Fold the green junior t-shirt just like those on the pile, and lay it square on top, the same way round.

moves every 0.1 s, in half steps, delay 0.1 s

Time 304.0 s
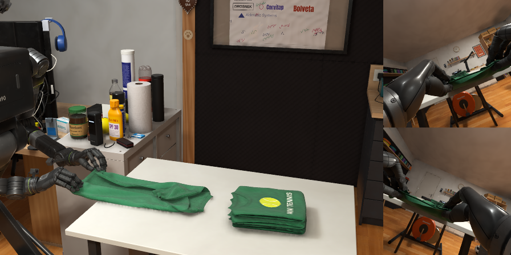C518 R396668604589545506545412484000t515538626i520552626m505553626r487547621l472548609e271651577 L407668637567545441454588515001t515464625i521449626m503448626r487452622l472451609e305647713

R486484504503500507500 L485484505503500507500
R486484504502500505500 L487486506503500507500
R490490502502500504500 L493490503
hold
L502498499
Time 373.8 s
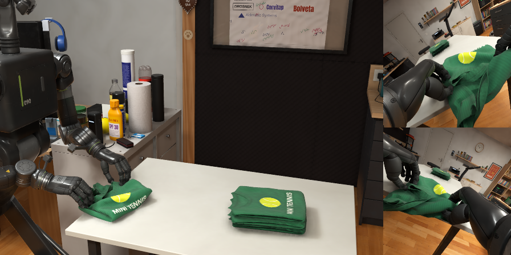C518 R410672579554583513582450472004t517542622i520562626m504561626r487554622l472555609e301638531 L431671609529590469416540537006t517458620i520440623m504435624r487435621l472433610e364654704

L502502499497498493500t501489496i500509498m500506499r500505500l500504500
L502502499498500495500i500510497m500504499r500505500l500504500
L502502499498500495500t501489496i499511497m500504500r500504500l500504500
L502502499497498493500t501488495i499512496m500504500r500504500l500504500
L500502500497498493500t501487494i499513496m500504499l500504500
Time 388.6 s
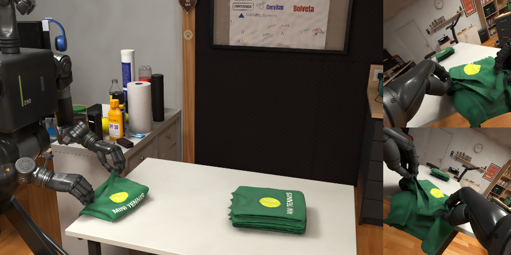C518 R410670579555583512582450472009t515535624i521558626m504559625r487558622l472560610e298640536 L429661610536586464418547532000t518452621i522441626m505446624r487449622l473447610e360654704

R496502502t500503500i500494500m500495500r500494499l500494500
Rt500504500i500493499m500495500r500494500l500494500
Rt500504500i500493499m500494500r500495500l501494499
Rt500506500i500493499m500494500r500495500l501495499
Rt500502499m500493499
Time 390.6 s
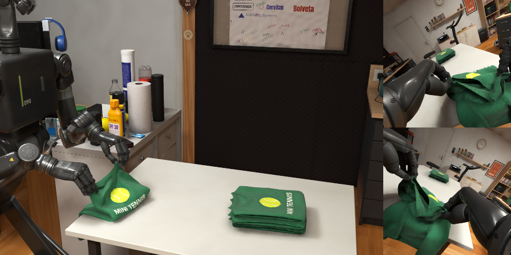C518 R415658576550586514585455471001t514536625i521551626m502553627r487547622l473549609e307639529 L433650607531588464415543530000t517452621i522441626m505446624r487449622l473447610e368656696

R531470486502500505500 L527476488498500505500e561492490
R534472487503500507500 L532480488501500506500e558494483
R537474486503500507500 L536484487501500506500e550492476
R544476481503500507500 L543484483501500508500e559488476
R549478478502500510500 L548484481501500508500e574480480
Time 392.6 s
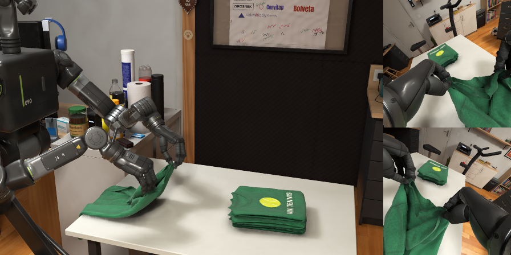C518 R466646555523594523594485468001t514536625i521551626m502553627r487547622l473549609e360628524 L483642587505595469407515533000t517452621i522441626m505446624r487449622l473447610e423630676

R535500489500500504500 L536504488502498504500
R535502489502500504500 L535504489502500504500
R533504490502500504500 L533504490502500504500
R533502490502502504500 L531504491502500504500
R529502492502502504500 L529504492502500504500
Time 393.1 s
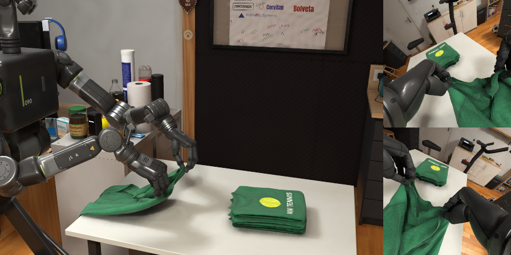C518 R476647552518595525594490468001t514536625i521551626m502552627r487547622l473549609e370624527 L493644583500596471406510532000t517452621i522441626m505446624r487449622l473447610e427623668

R517500495 L517500495
L504498500
hold
hold
L499498503
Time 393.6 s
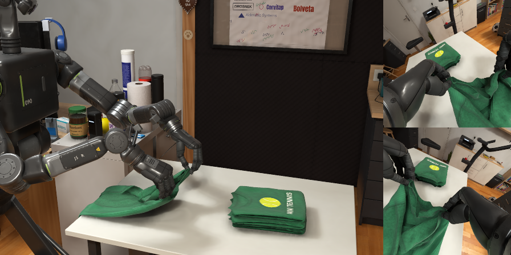C518 R478647551518595525594491468001t514536625i521551626m502552627r487547622l473549609e372623528 L496645582499596471406509533000t517452621i522441626m505446624r487449622l473447610e428622666

hold
hold
R497496503 L496496502
hold
hold
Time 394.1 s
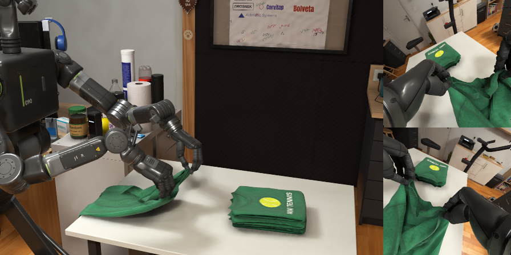C518 R478647551518595525594491467001t514536625i521551626m502552627r487547622l473549609e372623528 L496645582499596471406509532000t517452621i522441626m505446624r487449622l473447610e428622666

hold
L499498503
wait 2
R495496504 L495498504 B501500500
R492496508 L494498507 B503499500
R491498508 L491498510 B505498500
R489500509 L490498511 B506497500
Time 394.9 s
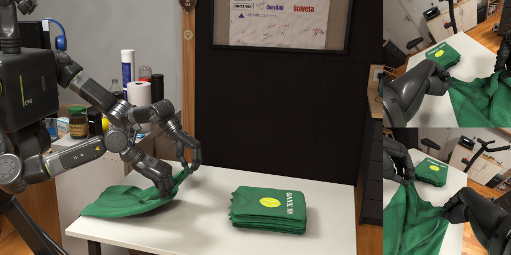C518 R478647551518595525594491467001t514536625i521551626m502552627r487547622l473549609e372624528 L495645583499596471406509532000t517452621i522441626m505446624r487449622l473447610e428622667

R484500514 L486498513 B508496500
R481498517 L480496515 B510495500
R479498518 L479498518 B512495500
R478498519 L478498520 B513495500
R477498521 L477498523 B513494500
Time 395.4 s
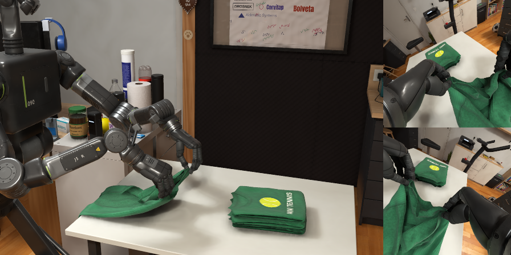C518 R478647551518595525594491467001t514536625i521551626m502552627r487547622l473549609e374626523 L496645583500596471406509532000t517452621i522441626m505446624r487449622l473447610e431626667

R476498524 L476498524 B514494500
R476496524 L473498523 B514494500
R476498524 L475498522 B514494500
R476498524e491502495 L476498524 B514494500
R475498522 L477496523 B514494500
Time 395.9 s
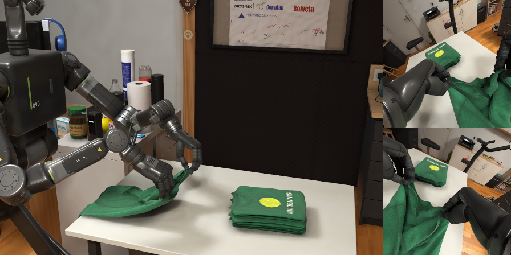C518 R478647551518595525594491467001t514536625i521551626m502552627r487547622l473549609e377628517 L496645583500596471406509532000t517452621i522441626m505446624r487449622l473447610e435630668

R477496521 L477498521e495506524 B513494500
R478498520 L478498520 B512494500
R481498517 L479498518 B511495500
R482498514 L482498514 B509496500
R486496513 L486496513i498519493m500506498 B508497500
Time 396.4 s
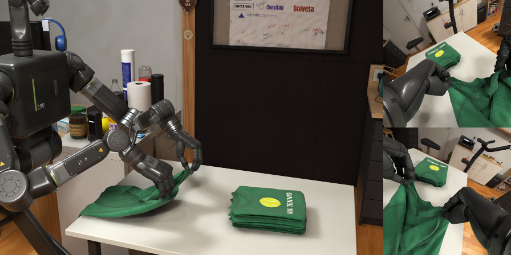C518 R478647551518595525594491467001t514536625i521551626m502552627r487547622l473549609e380630512 L496645583500596471406509532000t517452621i522441626m505446624r487449622l473447610e438632669

R488498512 L490498511 B506498500
R493498510 L492498508r500501500 B504498500
R496498506 Lt501480490m500506497l500501500
Li496519492
Lr500501500
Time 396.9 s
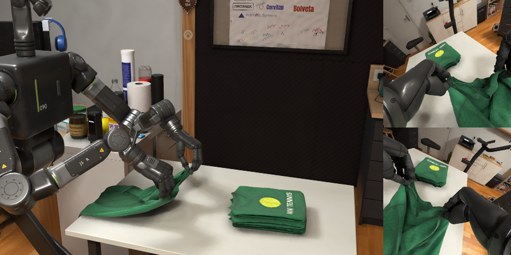C518 R478647551518595525594491467001t514536625i521551626m502552627r487547622l473549609e381630511 L496645582499596471406509532000t518452621i523442626m504447624r487449622l473447610e439633669

R498498501 Li498520492m501506497
hold
Ll500501500
Lt501480489m500507497
hold
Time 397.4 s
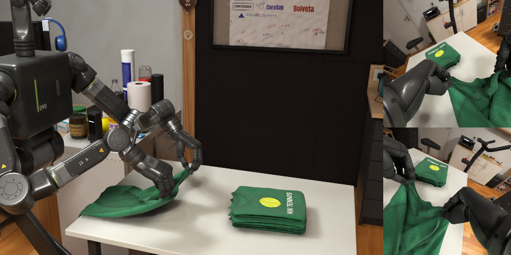C518 R478647551518595525594491467001t514536625i521551626m502552627r487547622l473549609e380630511 L496645583499596471406509532000t518452621i523442626m504447624r487450622l473449610e439633669

hold
R505502498501500502500 L504502500501500502500r500501500
R510506493 L513508499t501479489m501506497
R516508491502500504500 L518512496502500504500
R516510491502500504500 L518514496500500504500
R518512492502500504500 L518514496500500504500
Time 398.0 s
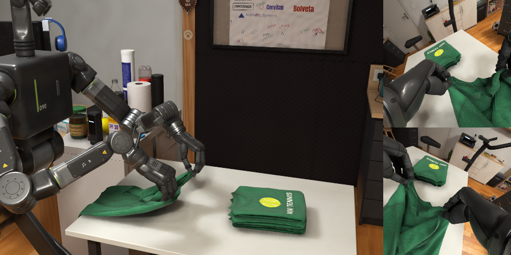C518 R481649550516595526594494467001t514536625i521551626m502552627r487547622l473549609e382630511 L498647582497596472406506533000t518452621i523442626m504448624r487451622l473449610e440632668

R518516492500500504500 L521518497502500505500i496521491
R520518491501500506500 L523520497502500505500
R519522489501500506500 L523524497502500505500
R521524489502500505500 L521528497501500506500
R520526491503500507500 L520528496501500508500
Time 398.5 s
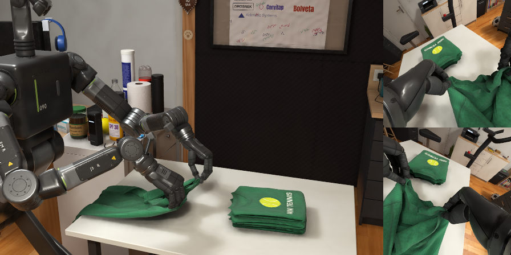C518 R486655547511596527595499467001t514536625i521551626m502552627r487547622l473549609e385629513 L504653581492596474406501533000t516452621i516441626m503448624r487451622l473449610e441630664

R520528491504500509500 L520530496503500507500
R518530492502500510500 L520532496503500507500
R516530493501500508500 L516532497503500507500
R515528494503500507500 L515530500503498507500
R513528494503500507500t505537483 L513530499501498508500
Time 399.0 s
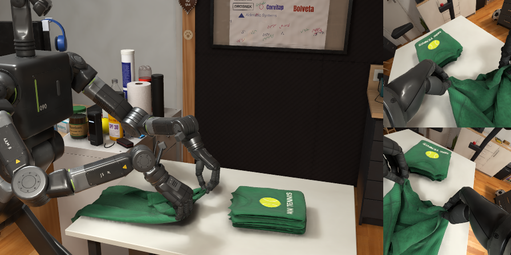C518 R491663545503595530594508468001t514536625i521551626m502552627r487547622l473549609e390628517 L509662580484596476406493533000t516452621i516441626m503448624r487451622l473449610e443628659

R511526495501500506500 L512528497501500508500
R509524496501500506500 L510524498502500505500
R508522499502500505500 L507522501502500504500
R504512498 L503514501
R500502500
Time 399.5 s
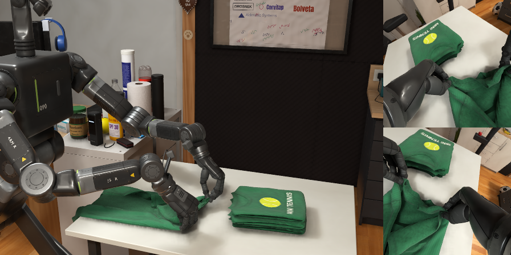C518 R494670544497595532594514468001t514536625i521551626m502552627r487547622l473549609e394627520 L512670579478595478406486532000t516452621i516441626m503448624r487451622l473449610e444626655

L498496501500500500500
hold
hold
hold
hold
hold
hold
hold
R498498501
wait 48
R497500499 L503500501502500499500
R497502497502502499500 L508504503
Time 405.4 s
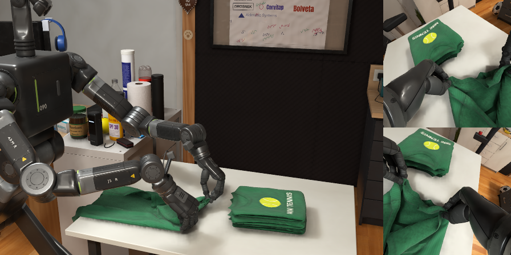C518 R494670543497595532594514468001t514536625i521551626m502552627r487547622l473549609e395627520 L512670579478595478406486532000t516452621i516441626m503448624r487451622l473449610e444626654

R494504496504502498500 L510504502504500498500
R495504498 L508504503504500498500
R497504497502500499500 L508504503504500498500
R497502497502500499500 L508504503i503521492
R497500497502500499500 Lt502487493i503518493m501504498r500498500l500498500
